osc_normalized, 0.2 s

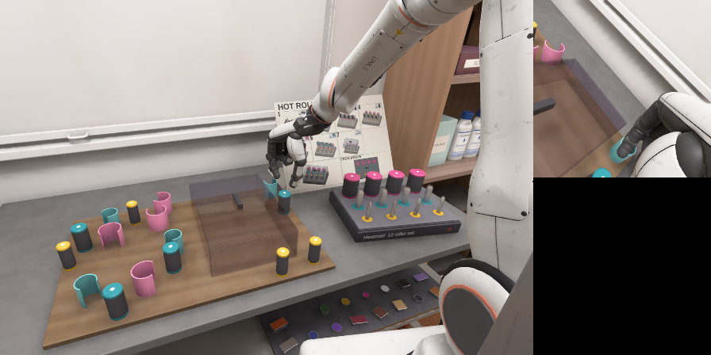R 644 124 126, 0 0 -100, 82 57 0, 24, tips 21 35 177, 21 98 178, 9 61 105, -14 57 94, -30 55 85. Base. Camera -115 283 540, 87 -12 -47, -13 -99 2

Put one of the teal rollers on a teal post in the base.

[-0.011, -0.007, -0.129, 0.000, 0.000, 0.000, 0.65, 0.000, 0.000, 0.000, 0.000, 0.000, 0.000, 0.000, 0.000, 0.000, 0.000, 0.000, 0.000, 0.000, 0.000, 0.000, 0.000, 0.000, 0.000]
